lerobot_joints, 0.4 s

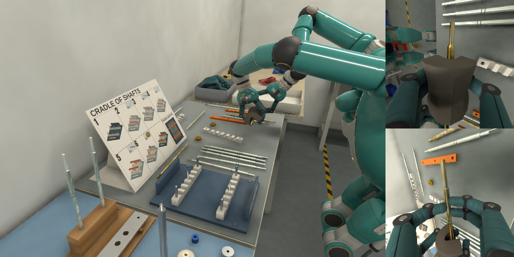R joints 133 51 -122 130 49 -60 -56, 487 -103 127, 61 2 -79, -79 1 -61, 2, tips 0 -13 129, 12 6 130, -12 7 130. L joints 121 28 -110 65 -43 82 48, 478 12 112, -40 0 -92, 92 0 -40, 23, tips 0 22 146, 12 -19 146, -12 -18 146. Torso joints 437. Base. Camera 357 1034 554, 34 -84 -43, -93 -38 1
{"right_j1.pos": 132.7, "right_j2.pos": 50.6, "right_j3.pos": -122.0, "right_j4.pos": 130.4, "right_j5.pos": 48.7, "right_j6.pos": -60.0, "right_j7.pos": -55.7, "right_grip.pos": 2, "right_thumb_x.pos": 0.0, "right_thumb_y.pos": -12.9, "right_thumb_z.pos": 128.6, "right_index_x.pos": 11.5, "right_index_y.pos": 6.1, "right_index_z.pos": 129.9, "right_middle_x.pos": -11.5, "right_middle_y.pos": 6.9, "right_middle_z.pos": 130.4, "left_j1.pos": 120.5, "left_j2.pos": 27.8, "left_j3.pos": -109.6, "left_j4.pos": 64.8, "left_j5.pos": -42.8, "left_j6.pos": 82.0, "left_j7.pos": 47.7, "left_grip.pos": 18, "left_thumb_x.pos": 0.0, "left_thumb_y.pos": 21.6, "left_thumb_z.pos": 145.5, "left_index_x.pos": 11.5, "left_index_y.pos": -19.0, "left_index_z.pos": 146.1, "left_middle_x.pos": -11.5, "left_middle_y.pos": -18.4, "left_middle_z.pos": 146.3, "t1.pos": 437.4, "forward.pos": 0.0, "left.pos": 0.0, "turn_left.pos": 0.0}

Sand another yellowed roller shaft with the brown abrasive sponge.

{"right_j1.pos": 132.7, "right_j2.pos": 50.7, "right_j3.pos": -122.0, "right_j4.pos": 130.4, "right_j5.pos": 48.6, "right_j6.pos": -59.9, "right_j7.pos": -55.6, "right_grip.pos": 0, "right_thumb_x.pos": 0.0, "right_thumb_y.pos": 3.6, "right_thumb_z.pos": 117.0, "right_index_x.pos": 11.5, "right_index_y.pos": -8.6, "right_index_z.pos": 120.6, "right_middle_x.pos": -11.5, "right_middle_y.pos": -10.2, "right_middle_z.pos": 118.3, "left_j1.pos": 120.0, "left_j2.pos": 27.8, "left_j3.pos": -109.7, "left_j4.pos": 65.7, "left_j5.pos": -43.2, "left_j6.pos": 80.9, "left_j7.pos": 48.1, "left_grip.pos": 0, "left_thumb_x.pos": 0.0, "left_thumb_y.pos": 0.1, "left_thumb_z.pos": 136.8, "left_index_x.pos": 11.5, "left_index_y.pos": -1.8, "left_index_z.pos": 140.2, "left_middle_x.pos": -11.5, "left_middle_y.pos": -1.0, "left_middle_z.pos": 140.4, "t1.pos": 437.4, "forward.pos": 0.3, "left.pos": -0.2, "turn_left.pos": 0.0}
